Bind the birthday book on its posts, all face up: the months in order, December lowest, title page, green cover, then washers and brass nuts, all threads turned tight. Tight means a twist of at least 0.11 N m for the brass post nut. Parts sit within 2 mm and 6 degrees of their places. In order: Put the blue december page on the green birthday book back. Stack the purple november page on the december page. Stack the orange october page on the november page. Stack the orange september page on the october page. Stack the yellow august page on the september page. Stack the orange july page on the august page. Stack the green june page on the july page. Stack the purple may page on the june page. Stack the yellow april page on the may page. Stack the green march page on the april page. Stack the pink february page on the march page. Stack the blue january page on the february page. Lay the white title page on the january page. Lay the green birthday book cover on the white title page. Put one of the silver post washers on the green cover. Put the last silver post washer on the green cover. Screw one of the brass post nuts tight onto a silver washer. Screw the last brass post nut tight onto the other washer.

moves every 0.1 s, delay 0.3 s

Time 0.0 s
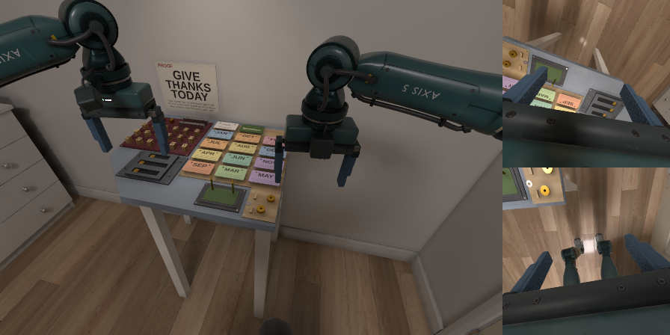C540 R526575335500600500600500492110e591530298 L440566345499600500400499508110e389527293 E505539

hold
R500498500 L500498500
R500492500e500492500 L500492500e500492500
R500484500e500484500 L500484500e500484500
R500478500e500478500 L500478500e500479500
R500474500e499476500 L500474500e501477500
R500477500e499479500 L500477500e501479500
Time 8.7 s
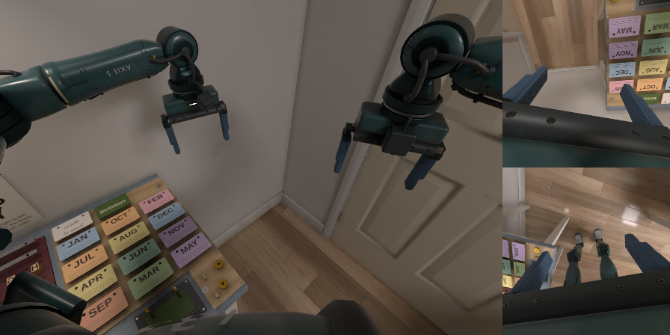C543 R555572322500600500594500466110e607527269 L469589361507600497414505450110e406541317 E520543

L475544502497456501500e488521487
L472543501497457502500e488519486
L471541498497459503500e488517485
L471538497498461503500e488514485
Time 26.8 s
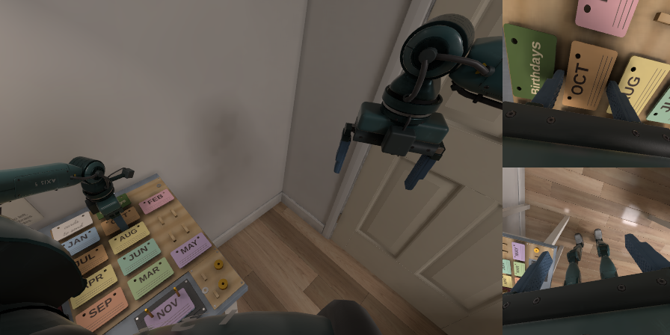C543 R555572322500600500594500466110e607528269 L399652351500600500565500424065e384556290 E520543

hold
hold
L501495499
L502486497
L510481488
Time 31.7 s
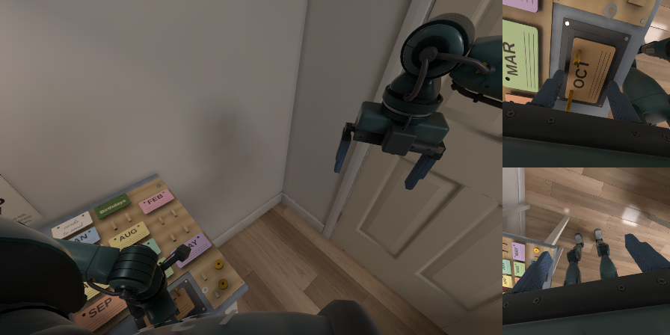C543 R555572322500600500594500466110e607527269 L451643288500600500565500424065e382558286 E520543

L446504500
L448510501
L452513501
L459512501
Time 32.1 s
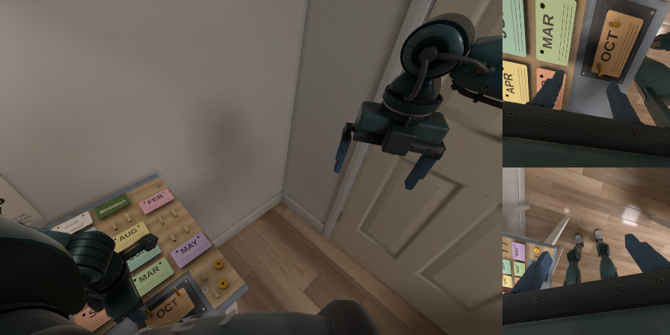C543 R555572322500600500594500466110e607527269 L433637288500600500565500424065e376535279 E520543

L471509501
L482506500
L492503500
L497501500
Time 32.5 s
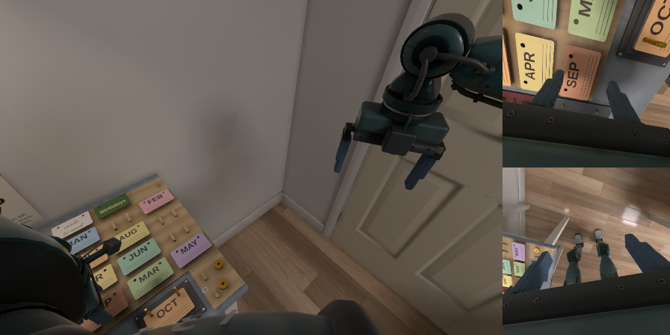C543 R555572322500600500594500466110e607527269 L416642289500600500565500424065e376525276 E520543

hold
hold
L501510500
L502519500
L501521500
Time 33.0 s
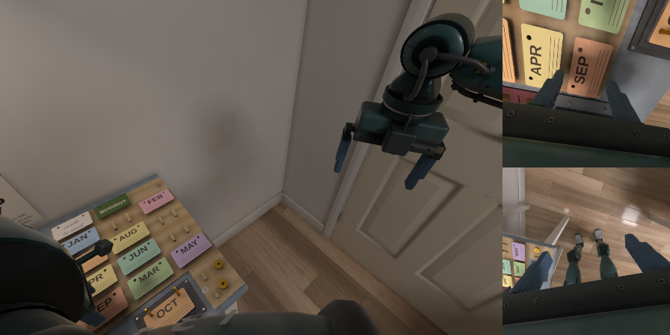C543 R555572322500600500594500466110e607527269 L414643289500600500565500424065e376524276 E520543

L500516500500500499500
L500508500
hold
L500500500
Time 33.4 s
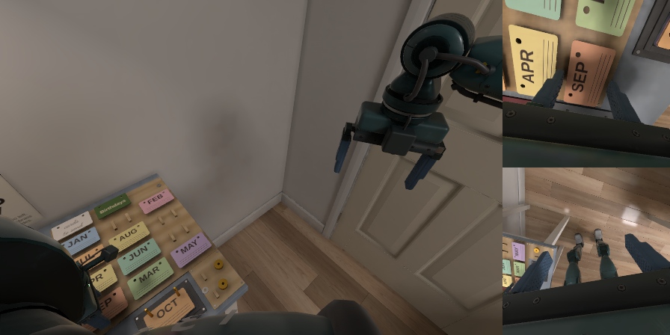C542 R554575326500600500594500465110e606530273 L412653293500600500564500424065e374535282 E520543

hold
L500500500500500500484
hold
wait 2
L500499500
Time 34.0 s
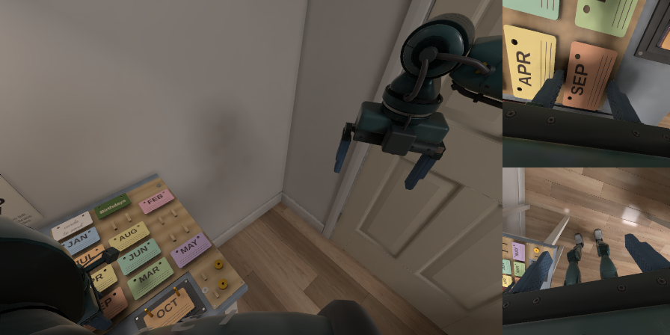C543 R555572322500600500594500466110e607527269 L414651289501600500565499424058e376532278 E520543

L500491500
L503481500
L513470500
L525465500
